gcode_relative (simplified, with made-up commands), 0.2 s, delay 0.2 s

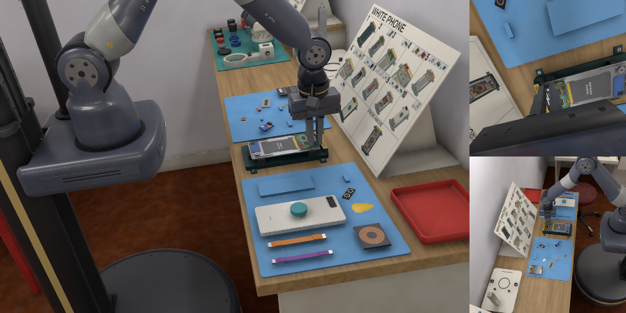R 535 -28 47, 1 1 -100, -100 -1 -1, 9. Base. Camera 316 -914 593, 2 85 -53, 99 -10 -12

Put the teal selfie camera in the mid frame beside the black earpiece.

G91 G1 X-0.6 Y0.3 Z-2.4 A0.0 B0.0 C0.0 S6.6
